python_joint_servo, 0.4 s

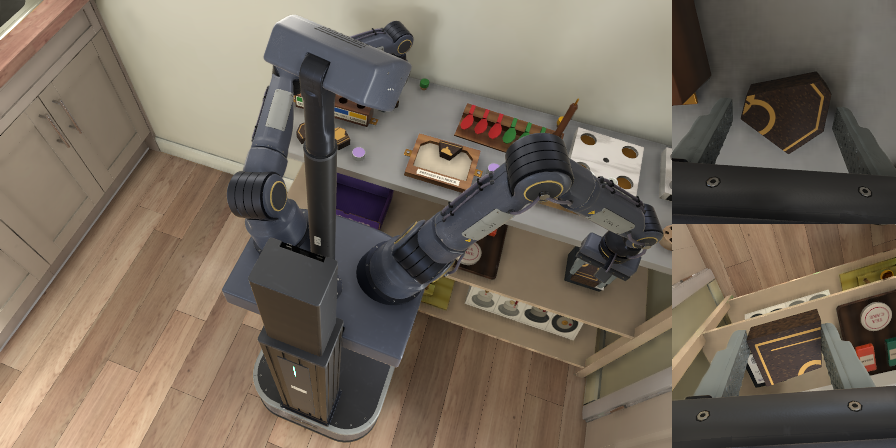R joints 20 8 -52 100 -1 55 -58, 193 -576 999, 0 -1 -100, 20 98 -1, 55. L joints 4 74 57 52 -72 88 -57, 620 47 934, 0 0 -100, 99 -14 0, 78. Torso joints 537. Base. Camera -478 -198 2045, 48 18 -86, 36 -93 1
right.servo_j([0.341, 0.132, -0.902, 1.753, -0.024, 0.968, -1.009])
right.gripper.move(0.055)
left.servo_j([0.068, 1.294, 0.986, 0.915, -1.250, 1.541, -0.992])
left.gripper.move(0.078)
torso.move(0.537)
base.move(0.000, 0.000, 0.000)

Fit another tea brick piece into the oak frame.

right.gripper.move(0.049)
left.servo_j([0.068, 1.294, 0.987, 0.912, -1.247, 1.542, -0.995])
left.gripper.move(0.058)
